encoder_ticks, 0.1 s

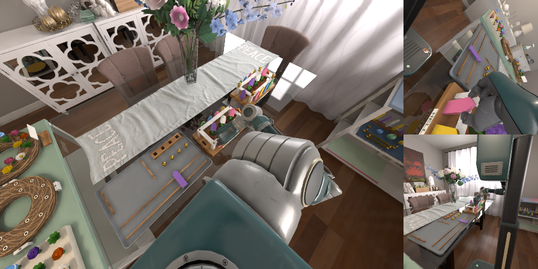R joints -38 30 37 111 82 -85 -112, 250 -365 109, 31 -4 -95, 8 100 -2, 17, tips 15 25 125, 15 70 126, 6 45 65, -10 42 58, -22 41 53. Torso joints 812. Base. Head -46 60. Camera 96 -53 756, 35 -35 -87, -72 -69 0
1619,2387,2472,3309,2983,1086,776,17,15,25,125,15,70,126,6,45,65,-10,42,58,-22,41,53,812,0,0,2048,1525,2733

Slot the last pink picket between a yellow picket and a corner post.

1629,2390,2475,3267,3014,1077,745,2,15,32,124,16,64,124,6,45,65,-10,42,58,-22,41,53,811,0,0,2048,1525,2733
